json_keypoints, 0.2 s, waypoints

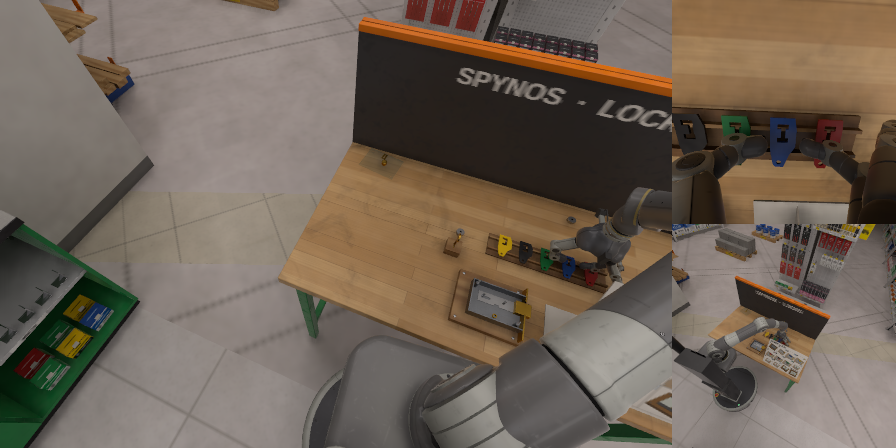R 600 -372 879, 0 -1 -100, -10 -100 1, 38, tips 0 -32 158, 30 123 158, 0 29 160, -30 122 159. Base. Head 17 58. Camera 7 177 1735, 51 16 -84, 29 -96 0
{"arm": {"points": [600.2, -370.8, 998.7, 602.9, -342.7, 878.5, 597.2, -400.4, 878.9], "thumb": [0.0, -32.1, 158.0], "index": [30.3, 123.2, 158.4], "middle": [0.0, 29.2, 159.8], "ring": [-30.3, 122.2, 159.3]}, "base": [0.0, 0.0, 0.000], "head": [0.297, 1.004]}

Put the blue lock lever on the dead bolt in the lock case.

{"arm": {"points": [599.9, -370.7, 991.8, 602.9, -342.8, 871.5, 597.0, -400.7, 872.0], "thumb": [0.0, -31.9, 158.1], "index": [30.3, 125.0, 156.4], "middle": [0.0, 29.6, 159.5], "ring": [-30.3, 125.7, 155.8]}}
